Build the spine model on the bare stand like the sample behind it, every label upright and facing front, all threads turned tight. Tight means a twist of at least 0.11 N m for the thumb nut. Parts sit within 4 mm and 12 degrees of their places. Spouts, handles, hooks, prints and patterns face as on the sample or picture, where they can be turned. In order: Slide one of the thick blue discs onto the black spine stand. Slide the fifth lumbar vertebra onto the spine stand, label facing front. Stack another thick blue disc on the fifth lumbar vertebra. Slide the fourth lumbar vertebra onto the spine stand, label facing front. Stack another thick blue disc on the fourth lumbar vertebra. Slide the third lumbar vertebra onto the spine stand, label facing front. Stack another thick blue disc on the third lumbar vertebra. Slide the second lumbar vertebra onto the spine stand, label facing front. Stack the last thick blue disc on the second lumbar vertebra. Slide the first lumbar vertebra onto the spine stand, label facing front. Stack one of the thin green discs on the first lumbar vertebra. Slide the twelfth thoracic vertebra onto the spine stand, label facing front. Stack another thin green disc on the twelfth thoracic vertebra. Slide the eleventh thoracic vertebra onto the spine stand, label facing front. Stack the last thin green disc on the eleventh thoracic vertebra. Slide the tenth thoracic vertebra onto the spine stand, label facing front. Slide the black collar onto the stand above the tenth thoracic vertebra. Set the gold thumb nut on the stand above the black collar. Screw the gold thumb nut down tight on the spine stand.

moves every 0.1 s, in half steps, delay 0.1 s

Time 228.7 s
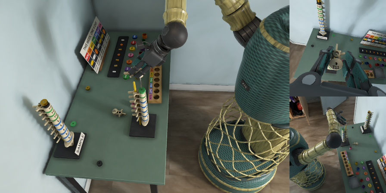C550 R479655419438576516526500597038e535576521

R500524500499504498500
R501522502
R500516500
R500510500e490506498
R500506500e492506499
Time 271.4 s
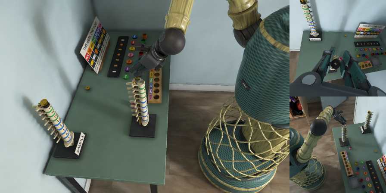C550 R479655419443576530546500589026e555557500

hold
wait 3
R500506500497498497500
R500512500
R500518503499500496500
R500522500499500496500
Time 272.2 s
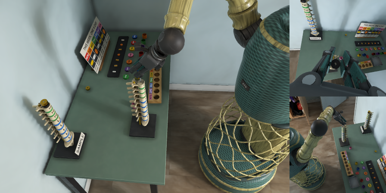C550 R479657419444578528545500589026e554558501

R500522497
R500516500
R501510502e493504501
hold
R502502499
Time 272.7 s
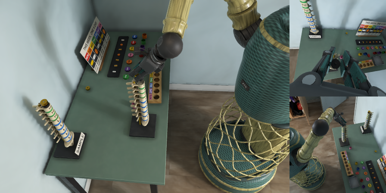C550 R479661419445579528545500589026e552559500

hold
hold
R500500500
hold
R500506500
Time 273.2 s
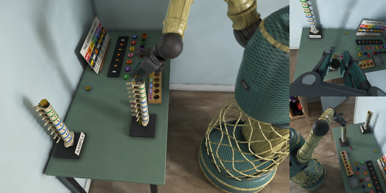C550 R479662419445579528545500589026e552559500

R500514500
R500522500
R502524499
R502516499
R502506499
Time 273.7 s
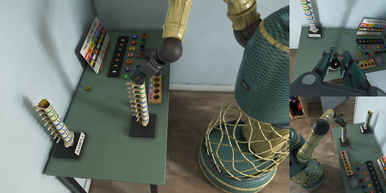C550 R479667419445579528545500589026e550559498

R500502500
hold
hold
R500502500500500500516
Re494504502
hold
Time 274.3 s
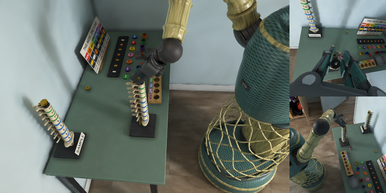C550 R479667419445579528545500589043e550560498

hold
hold
hold
R504498499
R510498494
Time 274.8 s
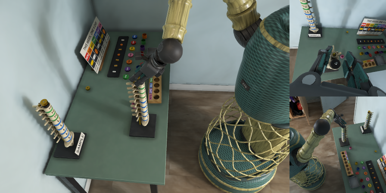C550 R480667419445579528545500589042e550560499

R525494486
R541488478
R553482476e521488490
R557478478499502496500
R541472502495502488500
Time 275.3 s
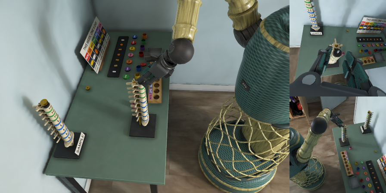C550 R491663414446579528546500589042e555557496

R514466535490500482500
R486472567488500476500e485528618
R465486588486500475500e473546631
R452506591488498476500e470554622
R445522584492498481500e469556603
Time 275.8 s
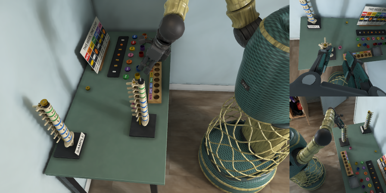C550 R487658432463591518545501589042e551565525

R440532578493498482500e468558583
R436538573493498485500e469558568
R432544568494498487500e468556558
R431548564495498488500e468554546
R430552557497498490500e467552539
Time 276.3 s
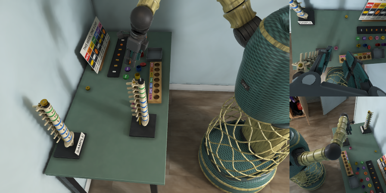C550 R469670452477597511543500590042e542581544

R430552554496498493500e468552530
R429556553496498493500e468550524
R428558551496498493500e466548516
R427558547496498493500e465548511
R427560544498498494500e463548506
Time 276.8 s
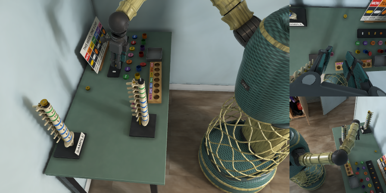C550 R448685467485599507541500591042e532595550

R426560542498498494500e462548501
R424562541496500495500e461548497
R426564537496500495500e461548491
R425564535499498496500e459550485
R426564534499498496500e458552481
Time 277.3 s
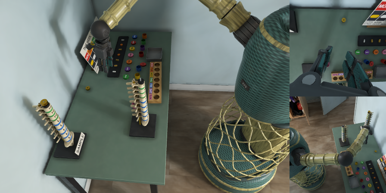C550 R427703479491600504540500592042e521609548

R427564531497500497500e459552480
R425566530497500497500e458554475
R427568528e456558470
R426572527499500498500e456564467
R427572525497500497500
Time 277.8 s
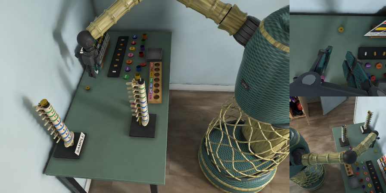C550 R407723488496600502540500592042e509626541

R432572522497500497500
R435574519499500498500
R442570515500500500500
R454566511500500500500e472568464
R468556506499500498500
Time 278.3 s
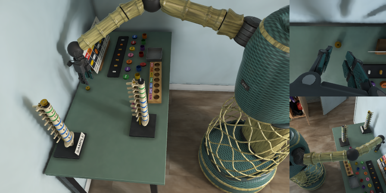C550 R390743494500600501540500592042e498645529

R481544503
R489530496
R496514495
R500506497
hold
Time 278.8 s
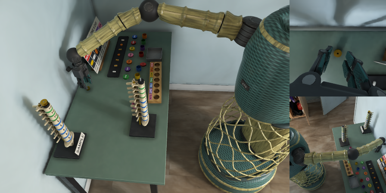C550 R387750495500600500540500592042e496652525

hold
hold
hold
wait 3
R500504500
R500512500
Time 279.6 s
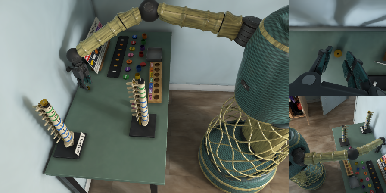C550 R387751495500600500540500592042e496652525

R500524500
R502530499
R502530499
R502524499
R502514499
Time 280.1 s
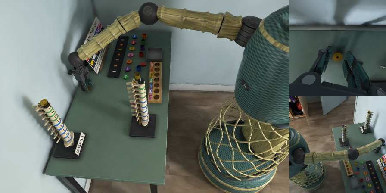C550 R387759495500600500540500592042e495656524

R500504500
hold
R500498497
hold
hold
